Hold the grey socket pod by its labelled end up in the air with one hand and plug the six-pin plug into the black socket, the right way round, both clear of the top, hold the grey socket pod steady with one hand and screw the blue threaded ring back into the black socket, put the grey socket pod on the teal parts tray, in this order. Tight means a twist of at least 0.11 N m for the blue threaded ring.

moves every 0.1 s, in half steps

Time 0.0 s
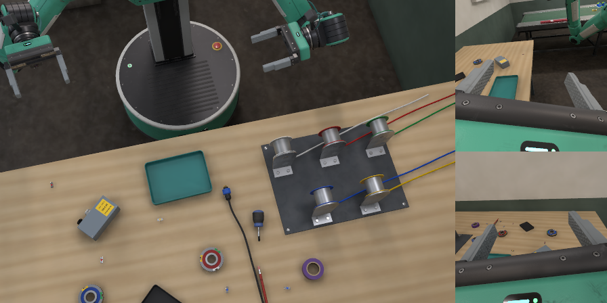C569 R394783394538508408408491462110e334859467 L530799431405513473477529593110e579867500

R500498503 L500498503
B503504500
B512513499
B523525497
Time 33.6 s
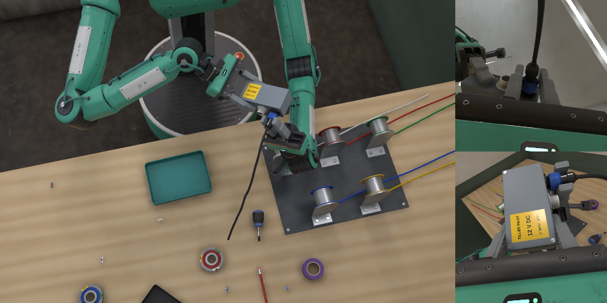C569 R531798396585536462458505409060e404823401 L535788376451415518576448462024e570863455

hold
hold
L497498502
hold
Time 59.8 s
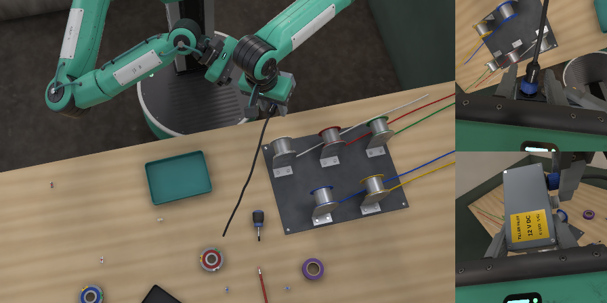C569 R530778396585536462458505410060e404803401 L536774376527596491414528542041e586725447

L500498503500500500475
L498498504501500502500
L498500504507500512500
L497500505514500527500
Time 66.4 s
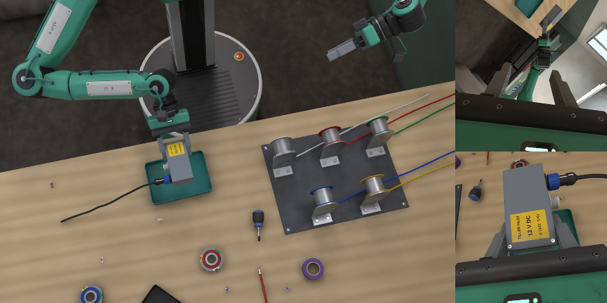C569 R474845372518566427403500475060e373820423 L576791423416547472477424440060e647775528

R500594548
R496578547
R495560532
R496546514
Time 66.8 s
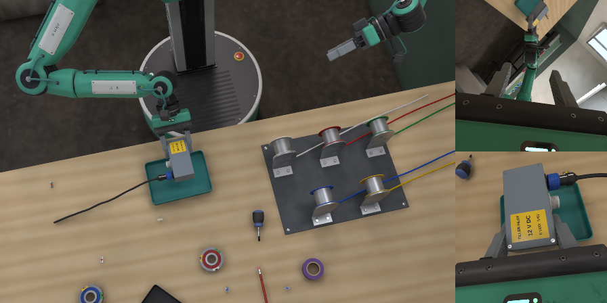C569 R474861380519566427403500475060e371828429 L576791424416547473477424440060e647775528

R497526502
hold
hold
hold
hold
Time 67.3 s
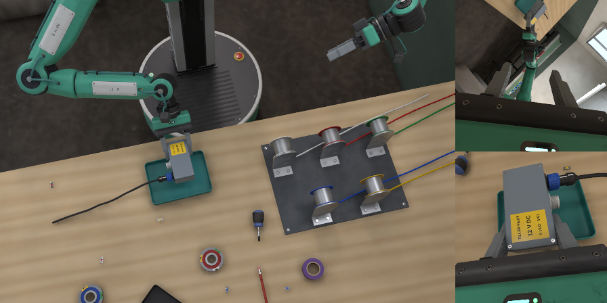C569 R474863380518566427403500475060e371829430 L576791423416547473477424440060e647775528

hold
R497496500 L497498500
hold
hold
hold
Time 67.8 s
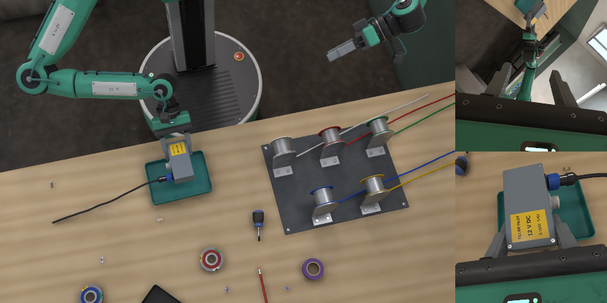C569 R474863380518566427403500475060e371829430 L576791423416547473477424440060e647775527

R498508494498500501500
R500520484
R503532478
R503538478
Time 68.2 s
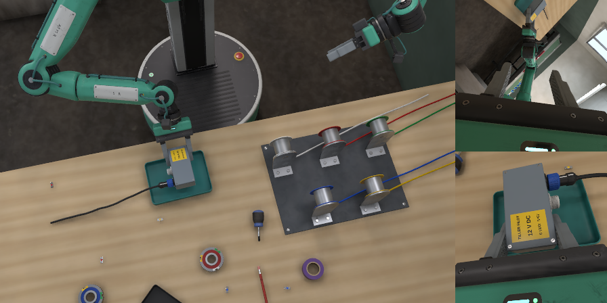C569 R474869376518566427403499475060e372830430 L576791423416547473477424440060e647775527

R500538484
R499532493498500501500
R499524498
R498518501
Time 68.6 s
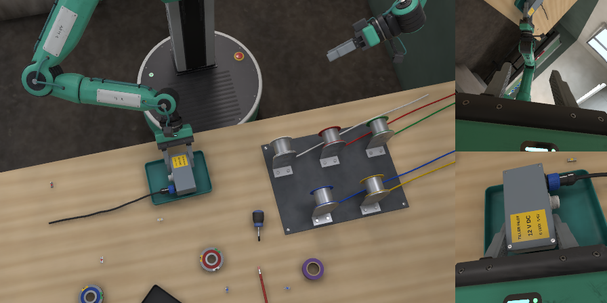C569 R475876374518566427403499475060e373832431 L576791423416547473477424440060e647775527

R498508504
hold
R498498501
hold
L497498502
R498500501
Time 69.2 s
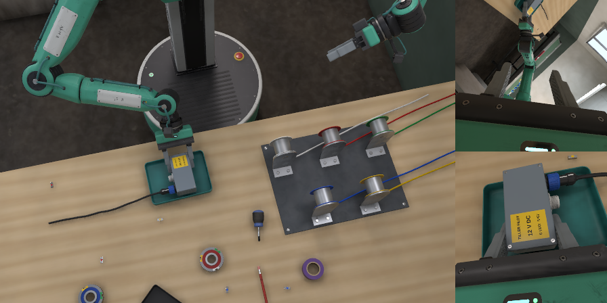C569 R475877374518566427403499475060e373832431 L576791423416547473477424440060e647775527

R498504501
R498506501
R498504501
R498504501
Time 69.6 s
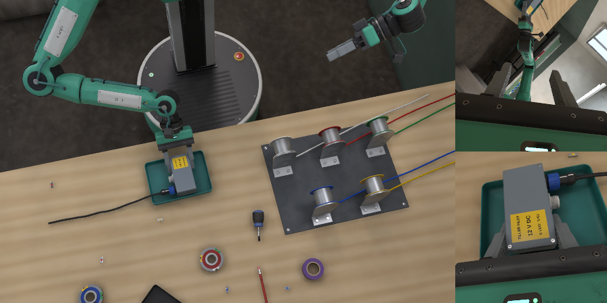C569 R475878374518566427403499475060e374833432 L576791423416547473477424440060e647775527

R498506504
R498498501
hold
R498498501
